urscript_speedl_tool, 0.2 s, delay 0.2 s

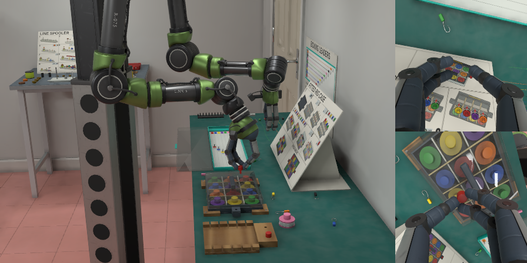R 120 611 1496, -5 100 -2, -91 -4 41, 1, tips 0 -11 144, 12 14 147, -12 1 143. L 252 598 1844, 0 100 0, -13 0 99, 23, tips 0 21 145, 12 -20 147, -12 -20 146. Base. Camera 721, -1 32 95, 100 3 0

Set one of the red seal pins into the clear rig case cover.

speedl(in_tool([-0.139, 0.077, 0.076, -0.02, 0.06, -0.23]), a=5) # right
rq_move(255) # right
set_thumb([0.000, 0.000, 0.000]) # right
set_index([0.000, 0.000, 0.000]) # right
set_middle([0.000, 0.000, 0.000]) # right
speedl(in_tool([-0.001, 0.001, 0.000, 0.00, 0.00, 0.00]), a=5) # left
rq_move(208) # left
set_thumb([0.000, 0.000, 0.000]) # left
set_index([0.000, 0.000, 0.000]) # left
set_middle([0.000, 0.000, 0.000]) # left
set_base([0.000, 0.000, 0.00])
